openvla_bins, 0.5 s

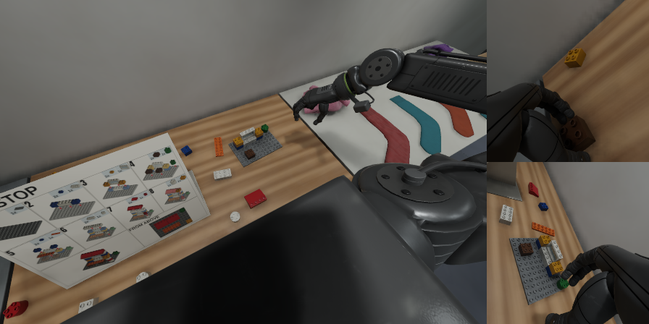R 198 -134 507, 0 51 86, -91 -35 21, 44, tips 13 11 104, 20 68 105, 5 68 105, -8 34 55, -18 33 50. L -689 180 521, 0 51 86, 49 75 -44, 44, tips 13 -11 104, 20 -67 106, 5 -68 105, -8 -34 56, -18 -33 51. Base. Camera 562, 0 -51 -86

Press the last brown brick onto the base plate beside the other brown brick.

128 128 128 128 128 128 139 128 128 128 128 128 128 128 128 128 128 128 128 128 128 128 128 128 128 128 128 128 81 128 119 128 128 137 128 128 136 128 128 128 128 128 128 128 128 128 128
